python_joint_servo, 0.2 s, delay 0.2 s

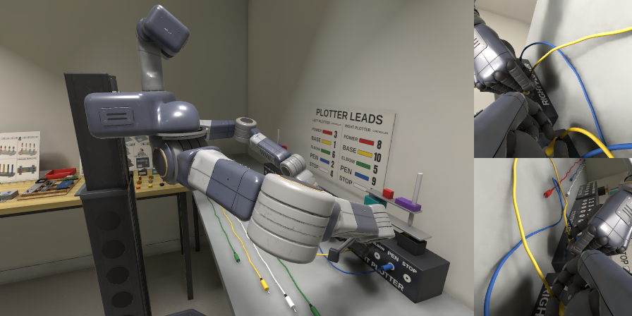R joints 65 86 -113 81 -38 36 60, 545 -270 41, 56 3 -83, -1 100 4, 0, tips 19 38 104, 19 52 106, 6 44 63, -10 42 56, -22 42 51. L joints 0 85 -106 70 67 -34 -18, 550 -143 46, 54 9 -84, 1 99 11, 1, tips 26 -34 107, 19 -54 105, 6 -45 63, -10 -42 56, -22 -42 51. Torso joints 527. Base. Camera 40 -736 486, 29 92 -27, 95 -30 -1
right.servo_j([1.135, 1.497, -1.970, 1.414, -0.659, 0.634, 1.044])
right.gripper.move(0.000)
right.move_thumb(0.019, 0.038, 0.104)
right.move_index(0.019, 0.052, 0.106)
right.move_middle(0.006, 0.044, 0.063)
right.move_ring(-0.010, 0.042, 0.056)
right.move_little(-0.022, 0.042, 0.051)
left.servo_j([0.001, 1.477, -1.851, 1.220, 1.175, -0.597, -0.317])
left.gripper.move(0.001)
left.move_thumb(0.026, -0.034, 0.107)
left.move_index(0.019, -0.054, 0.105)
left.move_middle(0.006, -0.045, 0.063)
left.move_ring(-0.010, -0.042, 0.056)
left.move_little(-0.022, -0.042, 0.051)
torso.move(0.527)
base.move(0.000, 0.000, 0.000)

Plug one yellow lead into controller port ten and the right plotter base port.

right.servo_j([1.116, 1.501, -1.957, 1.382, -0.652, 0.640, 1.046])
right.move_thumb(0.021, 0.057, 0.093)
right.move_index(0.023, 0.034, 0.094)
right.move_ring(-0.011, 0.042, 0.056)
right.move_little(-0.021, 0.042, 0.051)
left.servo_j([-0.003, 1.489, -1.860, 1.224, 1.173, -0.601, -0.307])
left.gripper.move(0.000)
left.move_thumb(0.026, -0.033, 0.107)
left.move_index(0.019, -0.055, 0.105)
left.move_ring(-0.010, -0.043, 0.056)
left.move_little(-0.021, -0.041, 0.051)
torso.move(0.526)
